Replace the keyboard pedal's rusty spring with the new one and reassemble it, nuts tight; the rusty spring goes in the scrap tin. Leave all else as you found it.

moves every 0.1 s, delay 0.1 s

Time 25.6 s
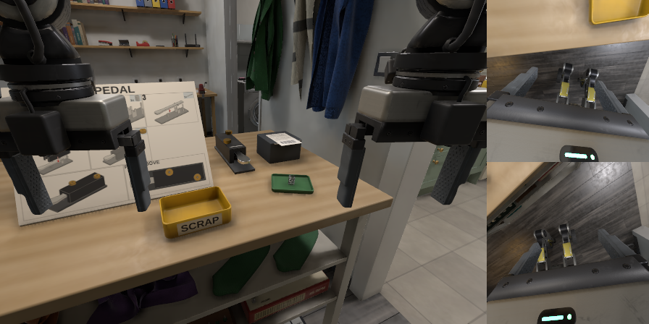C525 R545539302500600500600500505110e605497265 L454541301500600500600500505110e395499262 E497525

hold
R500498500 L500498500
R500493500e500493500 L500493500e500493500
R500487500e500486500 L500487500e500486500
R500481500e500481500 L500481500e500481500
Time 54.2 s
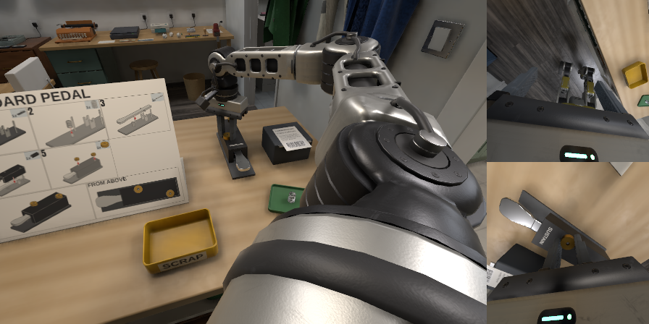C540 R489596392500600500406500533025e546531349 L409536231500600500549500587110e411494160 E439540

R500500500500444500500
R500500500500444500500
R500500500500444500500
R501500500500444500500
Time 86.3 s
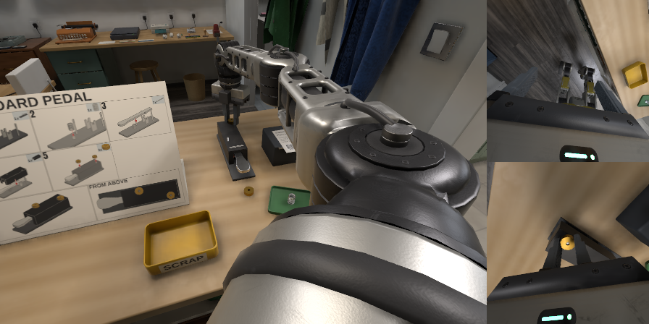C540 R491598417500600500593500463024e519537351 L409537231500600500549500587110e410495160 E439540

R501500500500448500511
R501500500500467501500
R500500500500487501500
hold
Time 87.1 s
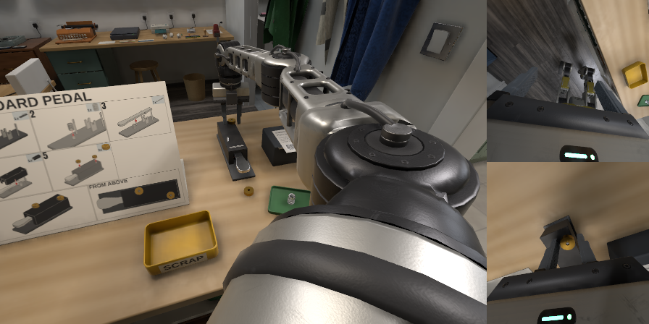C540 R492598417500600500600500500035e520537351 L409537231500600500549500587110e410495160 E439540

R500500500500556500500
R500500500500556500500
R500500500500556500500
R500500500500556500500e500496501
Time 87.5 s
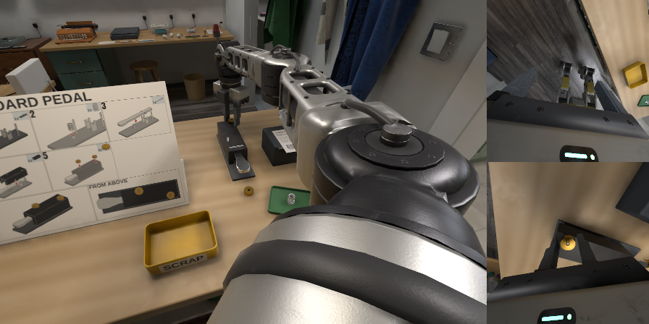C540 R491598418500600500568500427035e520537351 L409537231500600500549500587110e410495160 E439540

R500500500500555500500
R500499500500555500500
R500500500499556500500
R500500500500556500500
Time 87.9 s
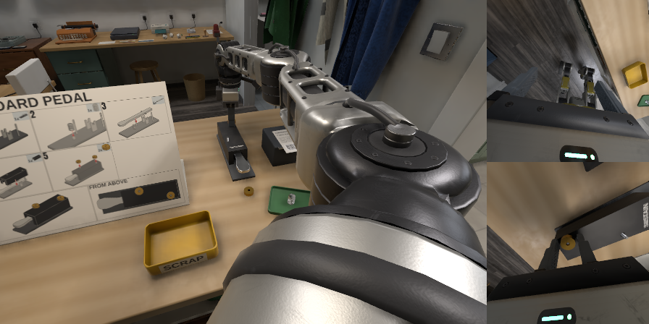C540 R492598418500600500493500400035e520536351 L409537231500600500549500587110e410495160 E439540

R500500500500556500500
R500500500500556500500
R500500500500556500500
R500500500500555500500
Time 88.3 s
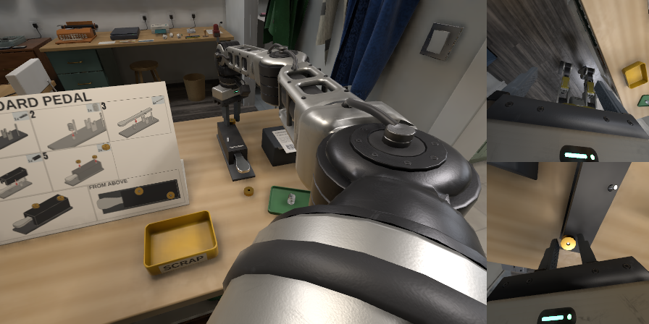C540 R491598418500600500421500438035e519536351 L409537231500600500549500587110e410495160 E439540

R500500500500556500500
R500500500500556500500
R500500500500556500500
R500500500500556500500
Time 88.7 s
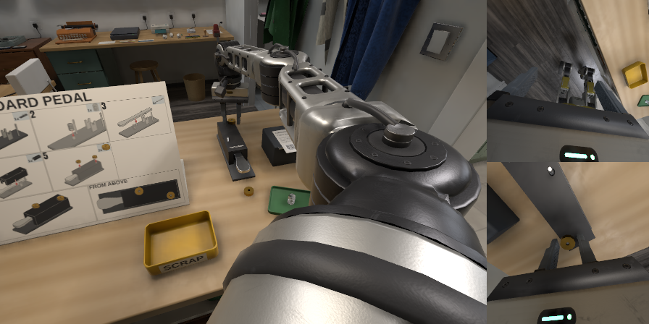C540 R491598418500600500401500516035e520536351 L409537231500600500549500587110e410495160 E439540

R500501500500556500500
R500500500500555500500
R500500500499555500500
R500500500499556500500
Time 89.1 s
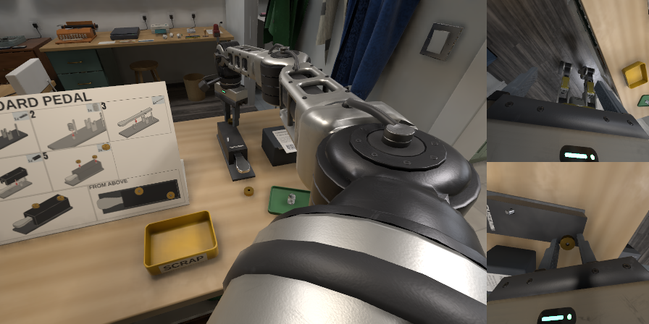C540 R491598418500600500445500583035e520537351 L409537231500600500549500587110e410495160 E439540

R500500499500556500500
R500500500500556500500
R500500500500556500500
R500500500500556500500
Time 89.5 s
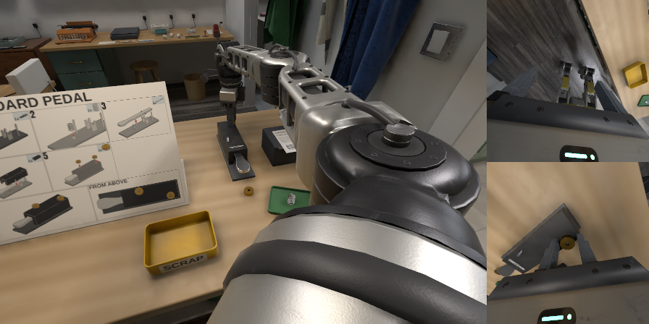C540 R491598418500600500525500597035e520537351 L409537231500600500549500587110e410495160 E439540

R500500500500552500500
R500500500500533500500
hold
hold
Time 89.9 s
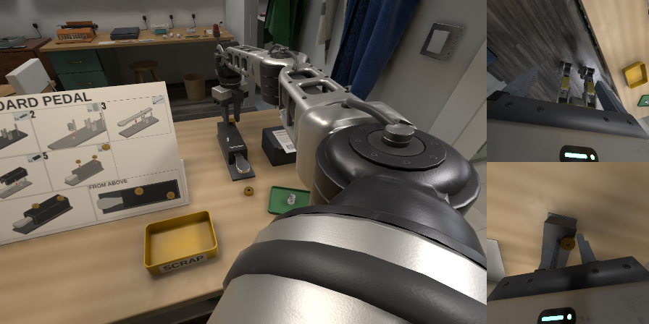C540 R491598418500600500575500566035e520537351 L409537231500600500549500587110e410495160 E439540

R500500500500500500481
hold
hold
hold
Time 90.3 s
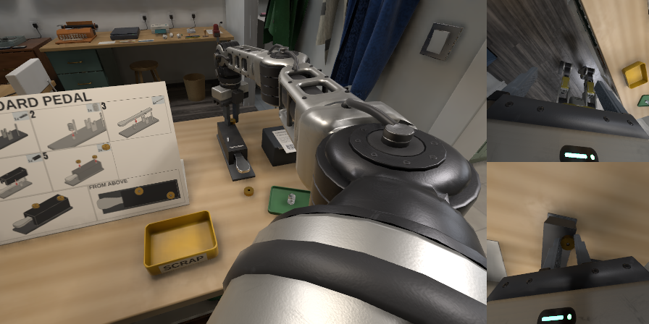C540 R491598418500600500575500566024e520537351 L409537231500600500549500587110e410495160 E439540

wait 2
R500499500500477500500
R500499500500454500500
R500499500500445500500
R500499500500444500500
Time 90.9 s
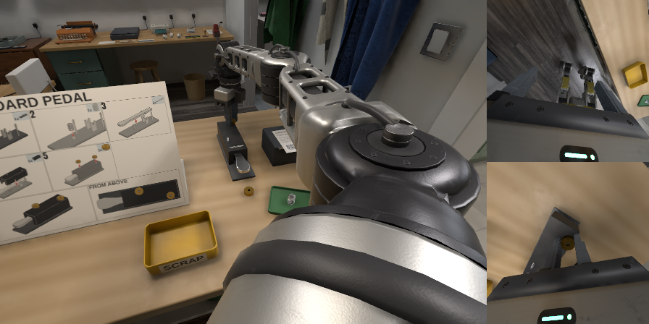C540 R491598418500600500541500591024e520537351 L409537231500600500549500587110e410495160 E439540

R500499500500444500500
R500499500500444500500
R500499500500444500500
R500499500500444500500
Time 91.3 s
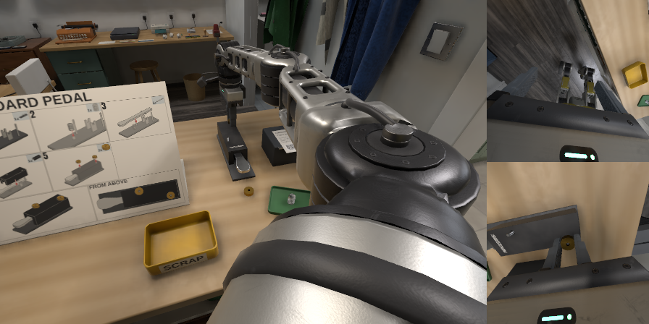C540 R491598418500600500460500592024e520537351 L409537231500600500549500587110e410495160 E439540

R500499500500444500500
R500499500500444500500
R500499500500444500500
R500499500500444500500
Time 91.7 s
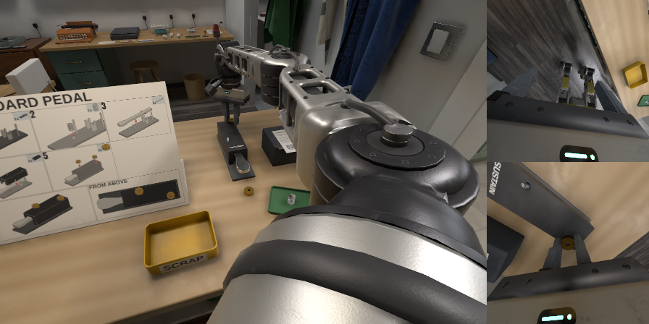C540 R491598418500600500403500523024e520537351 L409537231500600500549500587110e410495160 E439540

R500499500500444500500
R500499500500445500500
R500499500500445500500
R500499500500444500500
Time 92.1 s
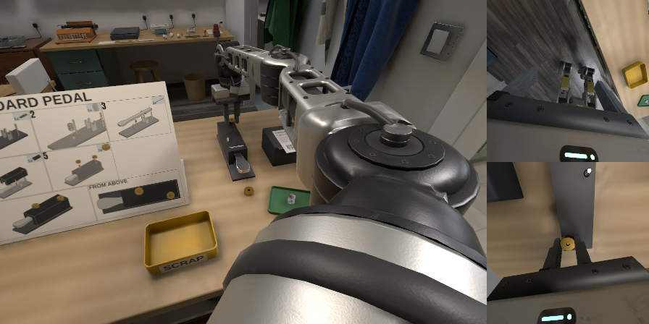C540 R491598418500600500412500453024e520537351 L409537231500600500549500587110e410495160 E439540

R500499500500444500500
R500499500500444500500e502496499
R500499500500444500500
R500499500500444500500
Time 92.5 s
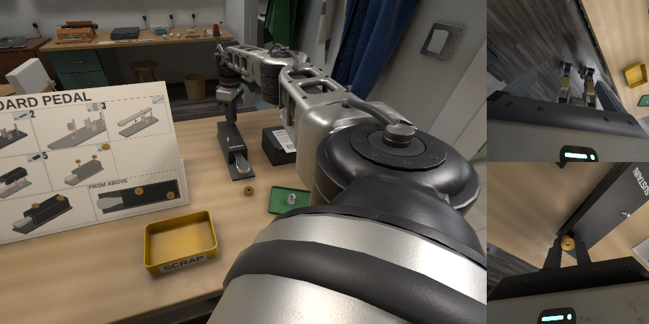C540 R491598418500600500475500403024e520536351 L409537231500600500549500587110e410495160 E439540

R500499500500444500500
R500499500500444500500
R500499500500444500500
R500499500500444500500
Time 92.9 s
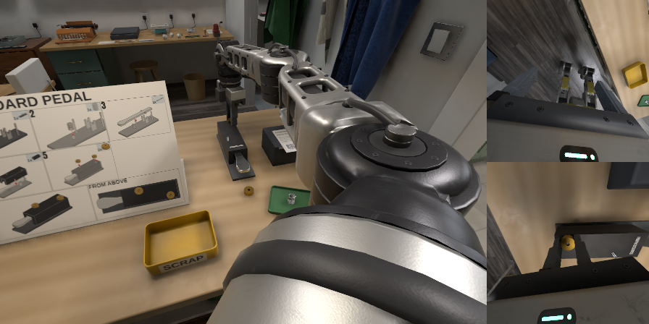C540 R491597418500600500555500416024e520536351 L409537231500600500549500587110e410495160 E439540

R500499500500444500500
R500499500500444500500
R500499500500444500500
R500499500500448500511
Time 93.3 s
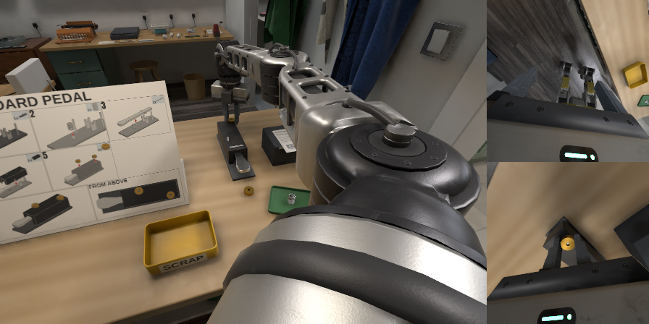C540 R491597418500600500599500484024e520536351 L409537231500600500549500587110e410495160 E439540

R500499500500467500500
hold
hold
R500501500500504500500
